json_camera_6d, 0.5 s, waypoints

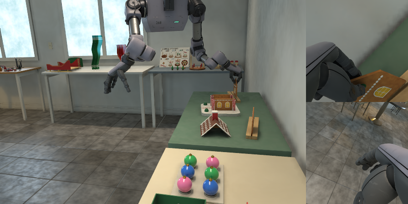R -169 -54 1207, 7 99 10, -93 3 37, 96, tips 15 -12 123, 26 105 124, 5 106 125, -16 106 122, -40 102 103. L 581 -143 1791, 19 82 54, -97 9 20, 0, tips 15 -38 124, 21 -53 125, 5 -52 125, -11 -40 60, -27 -38 54. Base. Camera 1299, -5 -96 -26
{"right": {"position": [-0.169, -0.054, 1.207], "rotation": [-0.359, 0.118, -0.926, -0.930, 0.033, 0.365], "gripper": 0.096, "thumb": [0.015, -0.012, 0.123], "index": [0.026, 0.105, 0.124], "middle": [0.005, 0.106, 0.125], "ring": [-0.016, 0.106, 0.122], "little": [-0.040, 0.102, 0.103]}, "left": {"position": [0.581, -0.143, 1.791], "rotation": [-0.118, 0.563, -0.818, -0.975, 0.091, 0.203], "gripper": 0.000, "thumb": [0.015, -0.038, 0.124], "index": [0.021, -0.053, 0.125], "middle": [0.005, -0.052, 0.125], "ring": [-0.011, -0.040, 0.060], "little": [-0.027, -0.038, 0.054]}, "base": [0.000, 0.000, 0.000]}

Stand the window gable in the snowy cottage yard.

{"right": {"position": [-0.169, -0.054, 1.207], "rotation": [-0.359, 0.118, -0.926, -0.930, 0.033, 0.365], "gripper": 0.096, "thumb": [0.015, -0.012, 0.123], "index": [0.026, 0.105, 0.124], "middle": [0.005, 0.106, 0.125], "ring": [-0.016, 0.106, 0.122], "little": [-0.040, 0.102, 0.103]}, "left": {"position": [0.580, -0.154, 1.788], "rotation": [-0.117, 0.564, -0.817, -0.975, 0.090, 0.202], "gripper": 0.000, "thumb": [0.019, -0.064, 0.112], "index": [0.020, -0.038, 0.119], "middle": [0.005, -0.039, 0.118], "ring": [-0.011, -0.041, 0.057], "little": [-0.027, -0.039, 0.052]}, "base": [0.000, 0.000, 0.000]}
